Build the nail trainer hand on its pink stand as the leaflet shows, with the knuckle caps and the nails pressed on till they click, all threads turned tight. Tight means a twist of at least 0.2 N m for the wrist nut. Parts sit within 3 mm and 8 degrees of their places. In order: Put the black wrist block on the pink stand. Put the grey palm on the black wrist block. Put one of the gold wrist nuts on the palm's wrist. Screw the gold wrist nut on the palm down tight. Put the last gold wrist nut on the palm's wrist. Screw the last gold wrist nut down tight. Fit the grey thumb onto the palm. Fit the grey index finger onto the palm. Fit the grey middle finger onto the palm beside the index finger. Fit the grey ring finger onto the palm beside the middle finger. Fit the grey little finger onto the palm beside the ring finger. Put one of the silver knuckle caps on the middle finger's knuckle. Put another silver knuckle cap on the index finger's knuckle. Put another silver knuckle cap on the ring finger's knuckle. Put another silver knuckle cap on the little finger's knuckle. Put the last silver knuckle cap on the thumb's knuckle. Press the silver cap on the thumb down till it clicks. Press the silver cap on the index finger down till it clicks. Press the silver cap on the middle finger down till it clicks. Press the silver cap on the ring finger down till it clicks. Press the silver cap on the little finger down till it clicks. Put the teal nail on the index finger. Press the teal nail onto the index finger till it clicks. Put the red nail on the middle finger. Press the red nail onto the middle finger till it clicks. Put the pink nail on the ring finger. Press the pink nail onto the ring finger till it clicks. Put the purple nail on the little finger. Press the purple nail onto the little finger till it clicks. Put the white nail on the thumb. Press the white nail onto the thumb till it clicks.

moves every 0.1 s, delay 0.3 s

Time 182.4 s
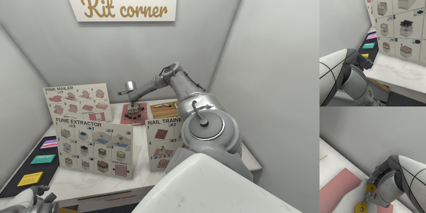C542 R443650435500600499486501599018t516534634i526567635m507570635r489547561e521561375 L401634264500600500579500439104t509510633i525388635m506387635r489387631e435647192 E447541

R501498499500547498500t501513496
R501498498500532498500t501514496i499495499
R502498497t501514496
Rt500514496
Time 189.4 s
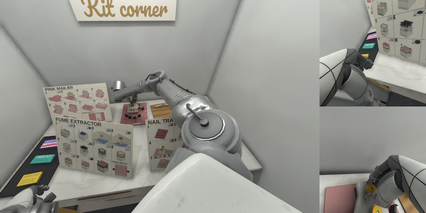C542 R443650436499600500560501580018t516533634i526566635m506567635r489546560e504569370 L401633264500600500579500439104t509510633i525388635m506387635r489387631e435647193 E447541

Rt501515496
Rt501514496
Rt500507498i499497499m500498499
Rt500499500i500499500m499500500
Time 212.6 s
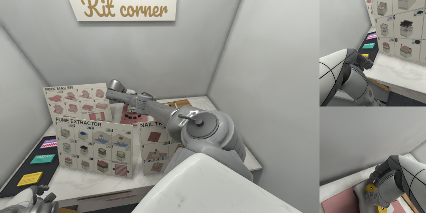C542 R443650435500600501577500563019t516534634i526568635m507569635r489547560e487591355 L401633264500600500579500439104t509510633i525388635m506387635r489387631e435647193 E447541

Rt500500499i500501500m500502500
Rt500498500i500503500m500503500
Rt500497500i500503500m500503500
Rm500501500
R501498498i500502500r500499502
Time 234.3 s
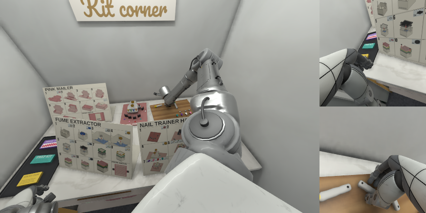C542 R522660437500600500544500590023t515531634i525569635m507571635r489544571e557545372 L400633264500600500579500439104t509510633i525388635m506387635r489387631e435647193 E447541

Rt500503500i500495500m500496500
Rt500499501i500499500m500496501
Rt500499500m500496501
Rt500502500i500498500m501500500
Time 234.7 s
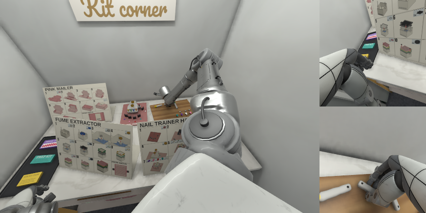C542 R522660437500600500544500590015t516534634i525564636m507567635r489544571e557545372 L400633264500600500579500439104t509510633i525388635m506387635r489387631e435647193 E447541

Rt501512497i499494498m500498498r500500499
Rt502520494i499490497m500494496r500500497
R500496498t502523492i498488496m499491496
R500489498t502521493m499491496r500500497
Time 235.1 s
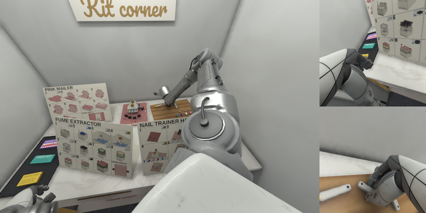C542 R522660437500600500544500590014t516533635i525563636m507564636r489544571e557545372 L400633264500600500579500439104t509510633i525388635m506387635r489387631e435647193 E447541

R499482498500499501500t502521493m499490496r500500497
R498480495500495501500t502521493r500500497e506487497
R497483492500490500500t502521492i498488495r500500497e508488496
R496488492500485500500t502521492r500501497
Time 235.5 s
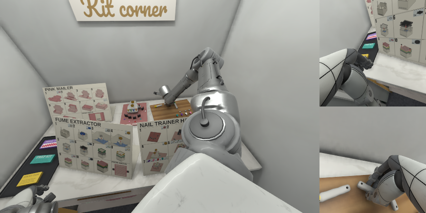C542 R522658436500600500544500590011t516536634i526562636m507564635r489544568e558544372 L400633264500600500579500439104t509510633i525388635m506387635r489387631e435647192 E447541

R497494493500482500500t502521492r500501497
R498497494500480500500t502521493r500501497
R497497493500480500500t502521493
R497497492500481500500t502521493r500501498
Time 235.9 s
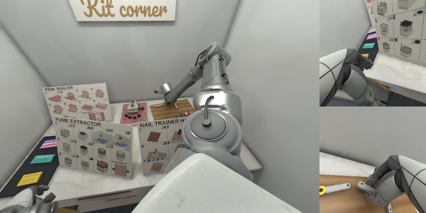C542 R520652434500600500529500596010t516536634i526562636m507563635r489544564e563539370 L400633264500600500579500439104t509510633i525388635m506387635r489387631e435647193 E447541

R497497492500481501500t502522493
R497497493500480501500t502522492r500501499
R497498493500480501500t502522492
R497498493500481501500t502522492
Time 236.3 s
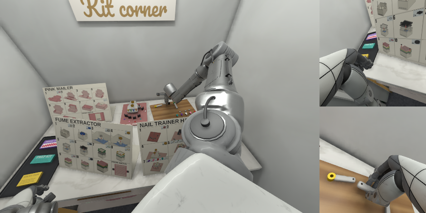C542 R519651432501600500501499600011t516536634i526562635m507563635r489546561e568538367 L400633264500600500579500439104t509510633i525388635m506387635r489387631e434647193 E447541

R497498493499481500500t502522492
R497498493499480500500t502522493
R497498492500480501500t502522493
R497498493500481501500t502522493
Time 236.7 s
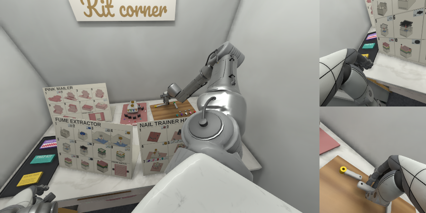C542 R517651429500600501473499596010t516536634i526562635m507563635r489546560e573538365 L400633264500600500579500439104t509510633i525388635m506387635r489387631e434647193 E447541

R497499493500481501500t502522492
R496499493500480501500t502522492
R497499492499480500500t502522492
R497498492499481500500t502522492
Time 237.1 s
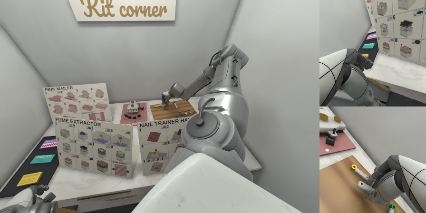C542 R516651427500600501447500584010t516536635i526562635m507563635r489546560e576539364 L400633264500600500579500439104t509510633i525388635m506387635r489387631e434647193 E447541

R497498493500481500500t502522492
R497499493500481501500t502522492
R496499493500481501500t502522492
R497499493500481500500t503522492
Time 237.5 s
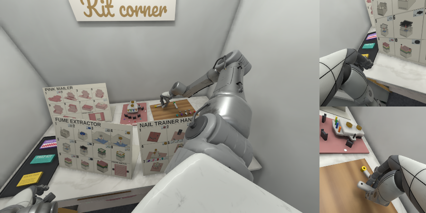C542 R514651424501600500425500566010t516536634i526562636m507563635r489546560e581544362 L400633264500600500579500439104t509510633i525388635m506387635r489387631e434647193 E447541

R497499493500481500500t503522492
R497499493499481500500t503522492
R497500493499481500500t503522492
R496500492500481500500t503522492
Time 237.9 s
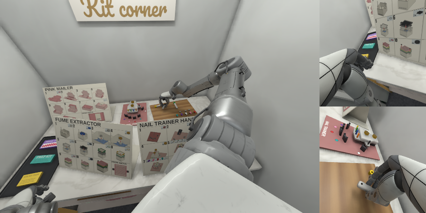C542 R513651421500600501409500542010t516536634i526562636m507563635r489546560e584550361 L400633264500600500579500439104t509510633i525388635m506387635r489387631e434647193 E447541

R496500492500481500500t503522492
R497500493500480500500t503522492
R497500493500480500500t503522492
R497500493500481500500t503522492
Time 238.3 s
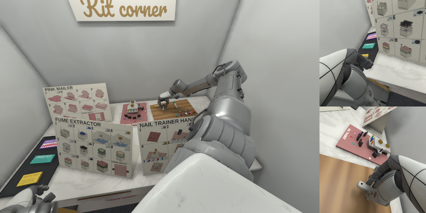C542 R511651419500600501401500515010t516536634i526562636m507563635r489546560e582554362 L400633264500600500579500439104t509510633i525388635m506387635r489387631e434647193 E447541

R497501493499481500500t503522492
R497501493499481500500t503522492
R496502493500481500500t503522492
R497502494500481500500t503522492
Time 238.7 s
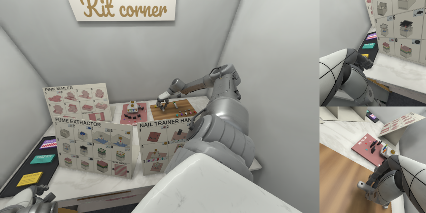C542 R510652416500600501401500486010t516536634i526562636m507563635r489546560e579558363 L400633264500600500579500439104t509510633i525388635m506387635r489387631e434647193 E447541

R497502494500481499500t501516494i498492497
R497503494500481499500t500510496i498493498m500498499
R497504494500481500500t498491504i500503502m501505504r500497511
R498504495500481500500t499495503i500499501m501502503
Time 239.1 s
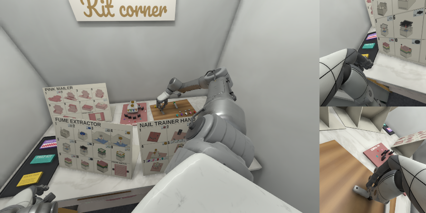C542 R508653414499600500409499459000t518548631i525557634m506556632r489546560e574563366 L400633264500600500579500439104t509510633i525388635m506387635r489387631e434647193 E447541

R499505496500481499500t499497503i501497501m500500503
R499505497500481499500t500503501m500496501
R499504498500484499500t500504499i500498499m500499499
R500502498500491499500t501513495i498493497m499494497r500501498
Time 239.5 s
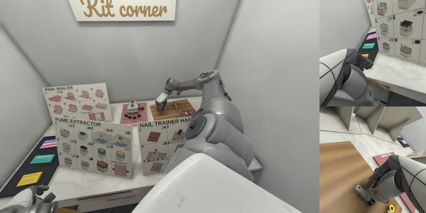C542 R507655412499600500424500435000t517542634i525558635m507559635r489543570e568568368 L400633264500600500579500439104t509510633i525388635m506387635r489387631e434647193 E447541

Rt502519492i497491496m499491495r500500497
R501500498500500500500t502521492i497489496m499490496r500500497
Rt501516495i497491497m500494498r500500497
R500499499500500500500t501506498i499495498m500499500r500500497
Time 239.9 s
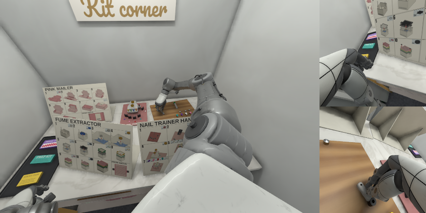C542 R507657412500600500437500422000t518546634i526555635m506555634r489544570e561571370 L400633264500600500579500439104t509510633i525388635m506387635r489387631e435647193 E447541

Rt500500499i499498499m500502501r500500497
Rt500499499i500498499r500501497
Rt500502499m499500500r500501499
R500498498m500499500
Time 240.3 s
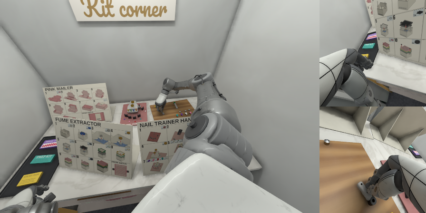C542 R507657412500600500437500422000t518547634i526556636m507553634r489544566e561571370 L400633264500600500579500439104t509510633i525388635m506387635r489387631e434647193 E447541

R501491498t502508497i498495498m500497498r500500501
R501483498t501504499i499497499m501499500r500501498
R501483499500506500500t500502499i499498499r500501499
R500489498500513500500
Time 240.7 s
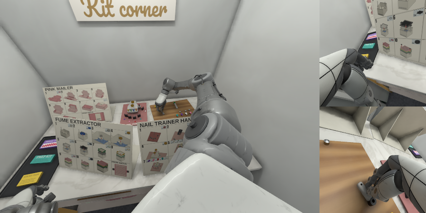C542 R507657412500600500437500422000t518546634i527556636m506553634r489545565e561571370 L400633264500600500579500439104t509510633i525388635m506387635r489387631e435647193 E447541

R501495498500518500500t500499500i500501500m500503500r500499502
R501497498500519501500t498490501i500510501m500511501r500498505
R501497499500520501500t497483501i501513501m500514501r500499506
R500498499500520500500t497484501i501517501m500516501r500499506
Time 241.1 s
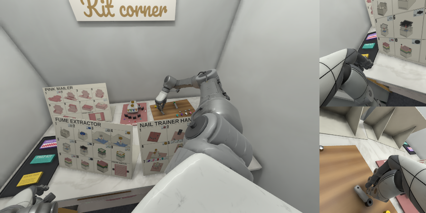C542 R507651412500600500428500430000t518546633i526556635m507553635r489545564e565567369 L400633264500600500579500439104t509510633i525388635m506387635r489387631e435647193 E447541

R500498498500519500500t498490500i499510500
R501497498500519501500i499505499
R501497498501520501500
R501498498501520501500t500501500i500499500
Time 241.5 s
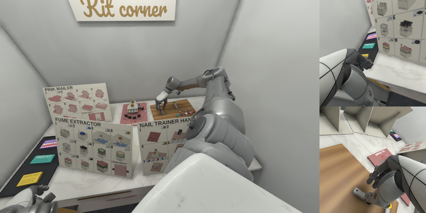C542 R507651412501600500411500453024t515530635i527571637m507569635r489544571e572563367 L400633264500600500579500439104t509510633i525388635m506387635r489387631e434647193 E447541

R500498498500519501500t500501500i500499500
R500498499500519500500
R501498499501519500500
R501498498501519500500
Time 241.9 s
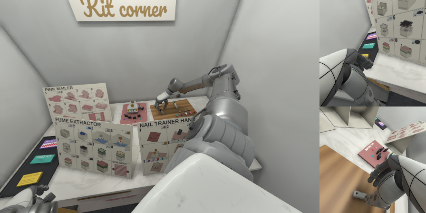C542 R507651412500600500402500481028t515528634i526573636m507572636r489543572e578558364 L400633264500600500579500439104t509510633i525388635m506387635r489387631e434647193 E447541

R501497498500519500500
R500497498500519501500
R500498498501519501500
R501498498501519500500
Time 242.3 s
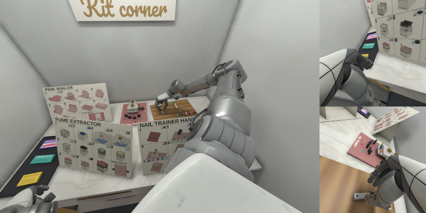C542 R508650412500600500400500509027t515529634i526572636m507572636r489543572e582553362 L400633264500600500579500439104t509510633i525388635m506387635r489387631e434647193 E447541

R501497498500519500500
R500497498500519500500
R500498499501519500500
R500498499501518500500
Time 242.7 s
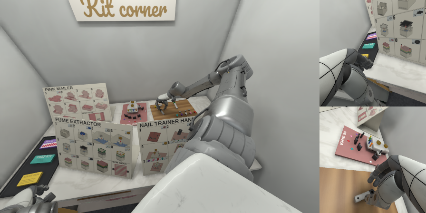C542 R508650412500600500407500536027t515529634i526572636m507572636r489543572e584548360 L400633264500600500579500439104t509510633i525388635m506387635r489387631e434647193 E447541

R500498498500517500500
R500497498500517500500
R501498498500514500500e491489503
hold
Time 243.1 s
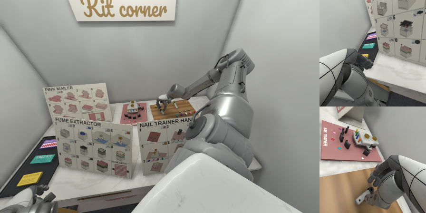C542 R508649412500600500420500560027t515529634i526572636m507572636r489543572e583543361 L400633264500600500579500439104t509510633i525388635m506387635r489387631e434647193 E447541

R504500498500502499500
hold
hold
hold
